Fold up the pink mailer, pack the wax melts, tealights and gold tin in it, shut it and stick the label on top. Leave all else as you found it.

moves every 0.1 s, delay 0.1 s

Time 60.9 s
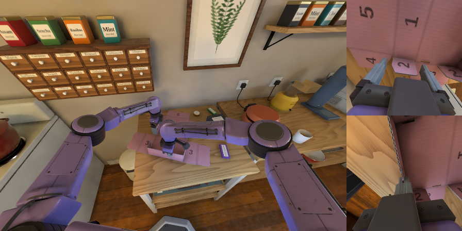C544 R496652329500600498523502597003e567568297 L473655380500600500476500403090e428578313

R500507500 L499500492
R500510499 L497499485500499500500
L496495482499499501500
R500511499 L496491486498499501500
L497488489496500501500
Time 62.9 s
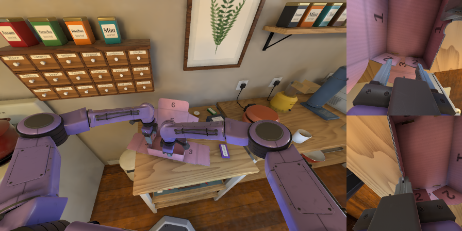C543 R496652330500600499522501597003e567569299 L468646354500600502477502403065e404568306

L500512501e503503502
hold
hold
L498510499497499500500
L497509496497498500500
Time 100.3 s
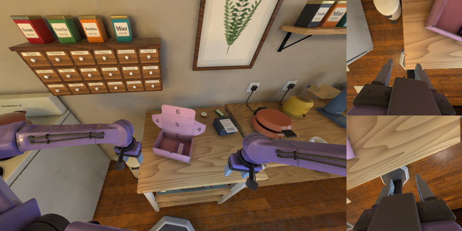C544 R568634297500600500599500486060e619536247 L453634312500600500599500486060e381554279

R499500501 L499500500 B500500550
B500500555
B500500561
B500500566
B500500570
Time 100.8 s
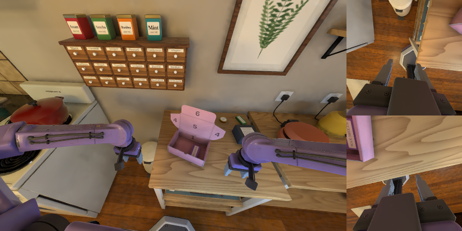C544 R567634297500600499599499486060e619536247 L453634312500600500599500486060e381555278

L500500499500499500500 B500500574
B500500578
L499500499 B500500582
B500500585
B500500587
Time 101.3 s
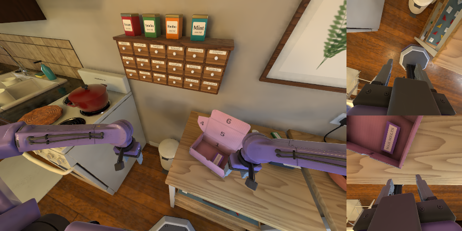C544 R567634297500600499599499486060e620536244 L453634312500600500599500487060e383555282

B500500589
B500500591
B500500593
B500500594
B500500594
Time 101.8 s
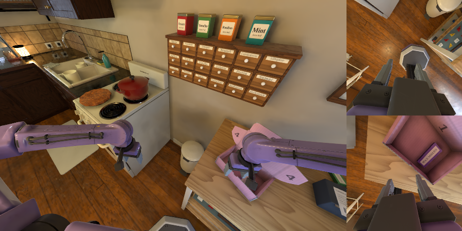C544 R567634297500600499599499486060e620536243 L453634312500600500599500487060e383555282

B500500594
B500500593
B500500592
B500500590
B500500588
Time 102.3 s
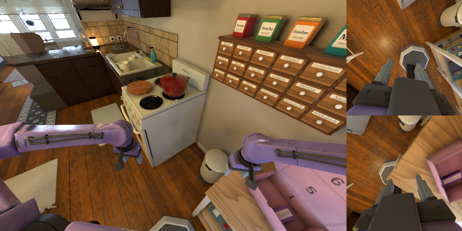C544 R568634297500600499599499486060e619536247 L453634312500600500599500487060e381555278

B500500585
B500500582
B500500579
B500500575
B500500571
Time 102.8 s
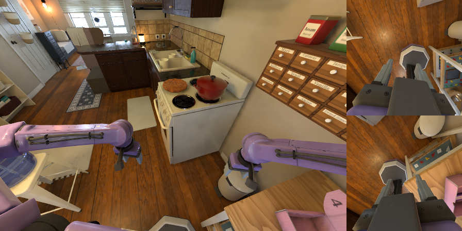C544 R568634297500600499599499486060e619536247 L453634312500600500599500487060e381555278

B500500566
B500500562
L501500500 B500500556
B500500551
B500500545
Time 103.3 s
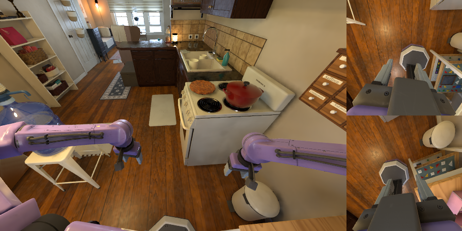C544 R568634297501600499599499486060e620536245 L453634312500600500599500487060e382555280

B500500539
B500500533
B500500526
R501500499 B500500520
L501499500 B500500513
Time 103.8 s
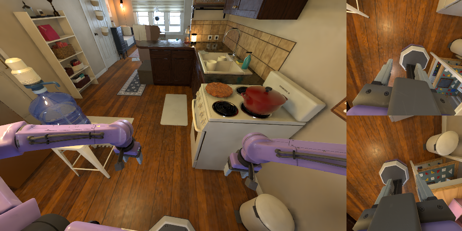C544 R568634297501600499599499486060e619536247 L453634312500600500599500487060e381555278

L501499501500501500500 B500500507
B494500502
B482500500
L500500498 B465500500
B451500500
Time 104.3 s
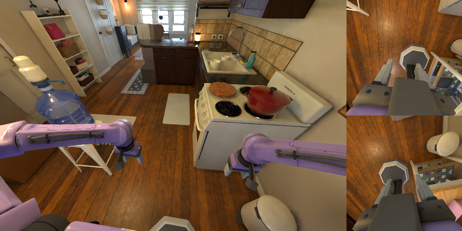C544 R568635296500600499599499486060e619536245 L453635312500600499599500486060e381554276

B442500500
B440500500
B445500500
B456500500
B472500500
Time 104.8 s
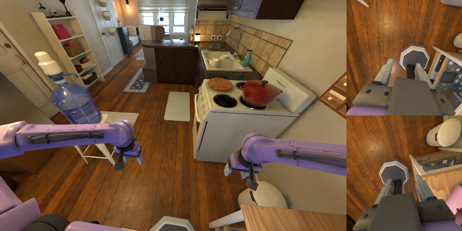C543 R568634297501600500599499486060e620536251 L454634313500600501599500486060e381555282

B488500498
B499500493
B502500484
B501500472
R501499498 L501499499 B500500461
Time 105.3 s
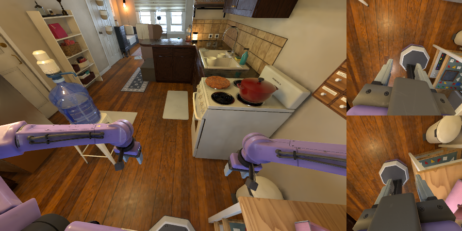C544 R568634296501600499599499486060e619536247 L454634312500600500599500486060e381554276

B500500451
R502499498 L502499499 B500500442
B499500434
R501501501 L501501502 B500500428
B500500422
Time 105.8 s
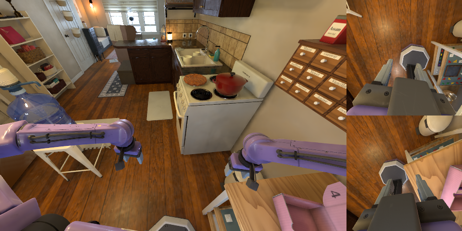C544 R568634296500600499599499486060e619536246 L454634312500600500599500486060e382554278

B500500417
B500500414
B500500413
B500500412
R500500500 B500500413
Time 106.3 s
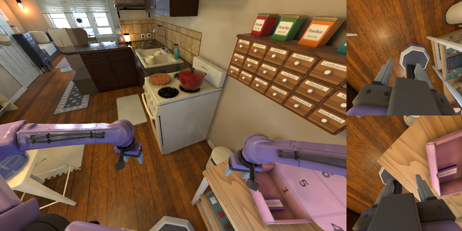C544 R568634296500600499599500486060e619536246 L454634313500600500599500486060e381554279

B500500415
B500500420
B500500425
B500500432
B500500439
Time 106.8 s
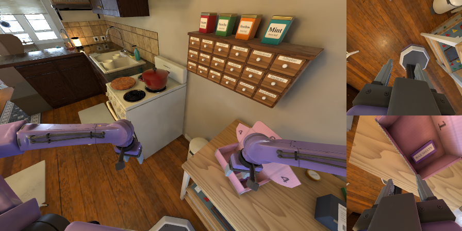C544 R568634297500600500599500486060e619536246 L454634313500600500599500486060e381554279

B500500448
R499500500 B500500458
B500500468
L499500500 B500500479
R499499501 B500500490
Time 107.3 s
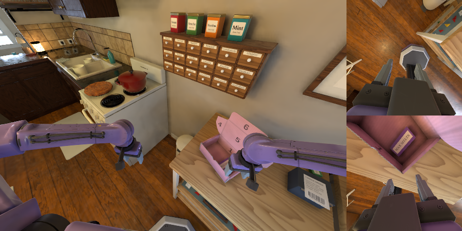C544 R568634297500600500599500486060e619536247 L454634313500600500599500486060e381554279

L498500499
hold
R499500500
hold
hold
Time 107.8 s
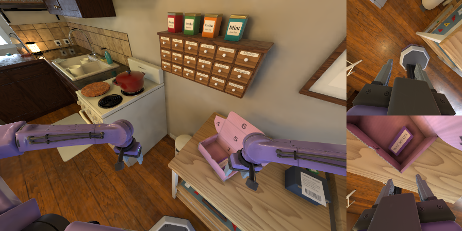C544 R568634297501600500599499486060e619536247 L454634312500600500599500486060e381554278

hold
R521499479492501505500
R538499461485502509500e532531448
R539500458485502510500e532537445
R526501471491501506500e519529464
R513500482494500502500e519545475
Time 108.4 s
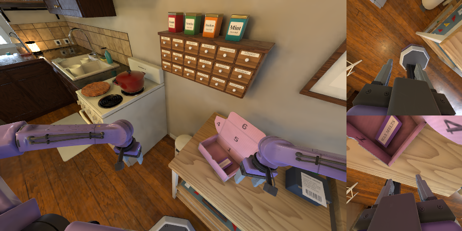C544 R578634286491599486598507484060e628547231 L453634313500600500599500486060e381555279

R507499489496500500500e523583475
R507499491e519613472
R512500492499501500500e505612476
R515501491e492592481
R513502491e490560483
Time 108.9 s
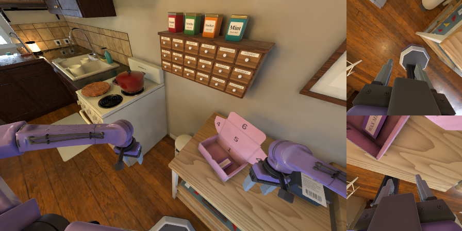C544 R582634282489598482598508483060e635579221 L454634312500600500599500486060e381554278

R511501491e492530485
R510500491499501499500e495511486
R511499491499501500500
R517500492500501500500
R538501498506502497500e490515472
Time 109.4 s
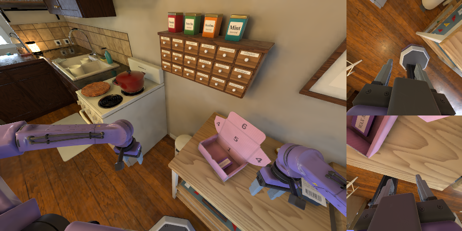C544 R588634277489598482598508482060e631597213 L454634312500600500599500486060e381554278

R559501506512503494500e486516465
R574501520516504491500e487516473
R577500532517504491500e491514489
R577501541517504492500e497509502
R577501542516504493500e500506507
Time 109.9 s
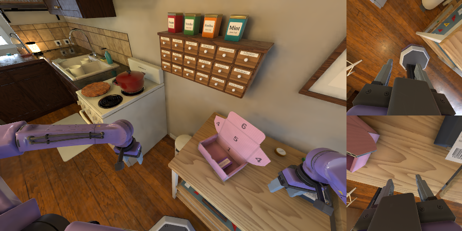C544 R614634285497600501598504478060e626604205 L454634313500600500599500486060e381554279

R578501538515504493500e503499509
R580501533513504493500e506492509
R581501530512504494500e510481510
R582502528510503495500e513471513
R581502528509503496500e515463519
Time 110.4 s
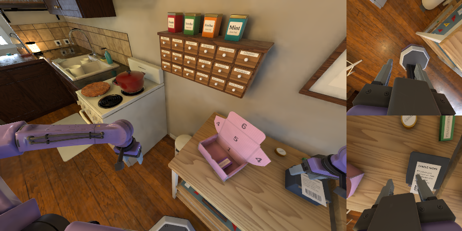C544 R649635300505598520596501473060e629598209 L454634312500600500599500486060e381554279

R581504527508503497500e516453526
R579507527508504497500e515443535
R575513526507504497500
R559528523
R543542520504502497500e494457566
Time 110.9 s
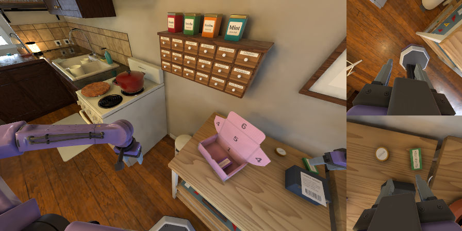C544 R679638310508595529595502469060e634578221 L453634312500600500599500486060e381554278

R524539515502501497500
R513522510502501497500
R505505504
hold
hold
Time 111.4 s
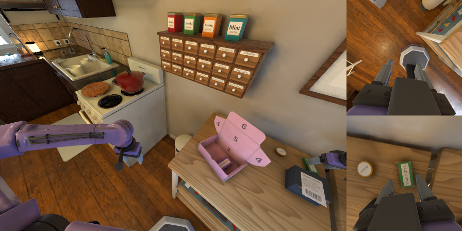C544 R691651315511594531594500467060e633568239 L453634312500600500599500486060e381554278

hold
hold
hold
R500500500
hold
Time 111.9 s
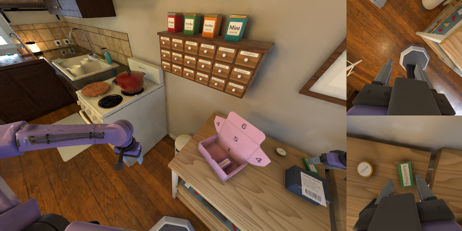C544 R691651315511594532594500467060e633568239 L453634312500600500599500486060e381554278

hold
hold
R503509503500502500497
R507519506500504500500
R508528508500504500497
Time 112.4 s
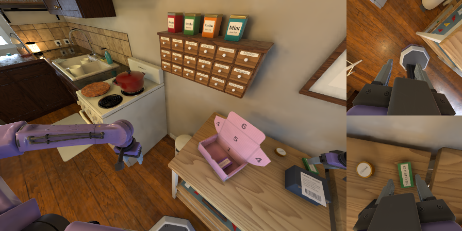C544 R692653316512594532594500465057e632569243 L454634313500600500599500486060e381554279

R506529509
R503523508500501500497
R502514505
R501506502500500500497
hold
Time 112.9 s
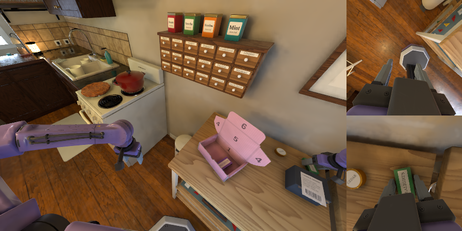C544 R693663319512594531593500463049e630576251 L453634312500600500599500486060e381554278

R500500500500500500497
hold
R500500500500500500497
hold
R500499500500500499497
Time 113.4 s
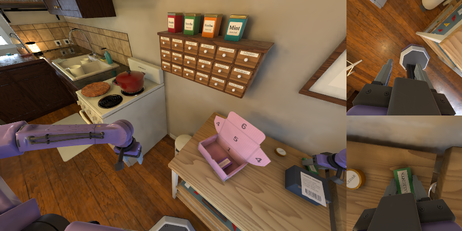C544 R693663319512594531593500463043e630576251 L453634312500600500599500486060e381554278

hold
R500499500500500500497
R500498499
R499488496
R498477492
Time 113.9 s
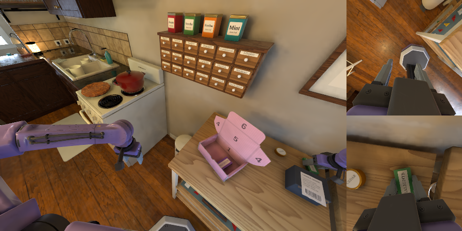C544 R693662319513594531593500463041e630575250 L453634312500600500599500486060e381554278

R496468489
R495468488
R496478492
hold
hold
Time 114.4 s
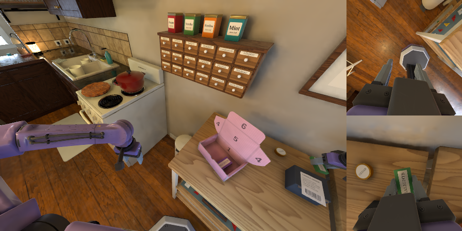C544 R692651315513594531593500463041e633568241 L454634313500600500599500486060e381554279

R500500501500500500500
hold
R500499500
hold
hold
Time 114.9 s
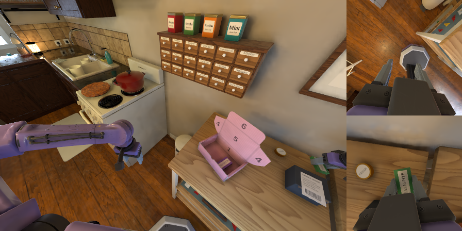C544 R692651315513594531593500463041e633568241 L454634312500600500599500486060e381554279

R500500500
Re501505494
Re502509491
Re503513490
hold
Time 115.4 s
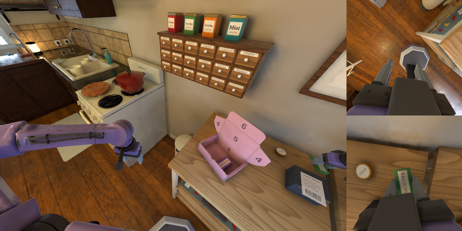C544 R692651315513594531593500463041e633570239 L454634312500600500599500486060e381554278

Re502510494
hold
hold
hold
R492476494
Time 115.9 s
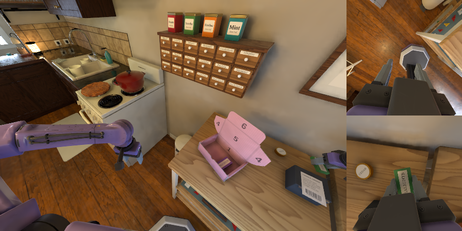C544 R692650315513594531593500463041e634572237 L453634312500600500599500486060e381554278

R482456487500501500500
R462452481500504500500
R444467477500507500500e498537437
R432483477500510500500
R430491477499510500500
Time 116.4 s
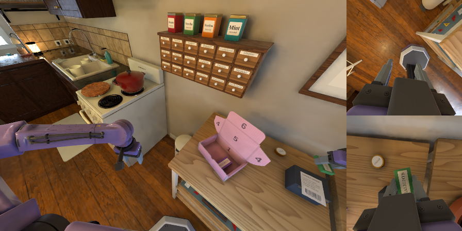C544 R678636309514594531591500458041e634579219 L454634313500600500599500486060e381554279

R427495477498510501500
R425497477496510503500
R424498475494510505500
R424498474492510506500
R425499471488511507500
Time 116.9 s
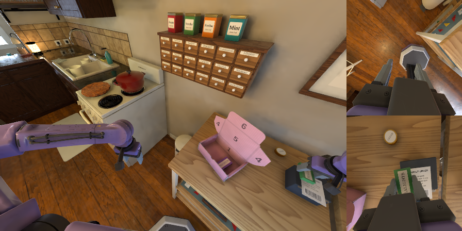C544 R643634297516596523582500443041e629589201 L454634312500600500599500486060e381554279

R426500468485512507500
R427500464481512508500
R427500460479511509500
R427500459478511510500
R428501463479512507500
